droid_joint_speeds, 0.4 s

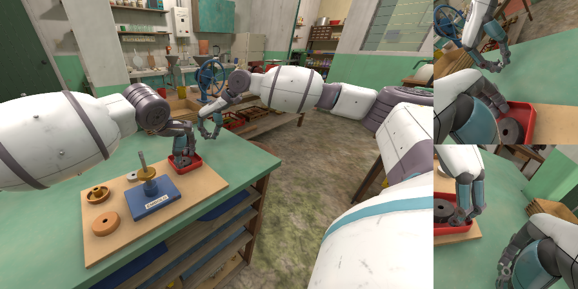R joints -27 92 68 104 101 -59 -16, 674 -523 54, 0 0 -100, 87 50 0, 10, tips 22 41 153, 30 74 154, 5 69 154. L joints 126 3 -85 95 71 -63 33, 632 -349 47, 0 0 -100, -46 89 0, 60, tips 21 -17 153, 30 -98 155, 5 -98 155. Torso joints 281. Base. Camera 237 -68 393, 56 -64 -52, -75 -66 0

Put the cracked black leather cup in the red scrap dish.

[0.00, 0.00, 0.00, 0.00, 0.00, 0.00, 0.00, 1.00, 0.000, 0.000, 0.000, 0.000, 0.000, 0.000, 0.000, 0.000, 0.000, 0.13, -0.01, 0.09, -0.03, 0.15, -0.08, -0.04, 0.37, 0.000, 0.020, -0.001, 0.000, -0.021, 0.000, 0.000, -0.022, 0.000, 0.000, 0.000, 0.000, 0.000]
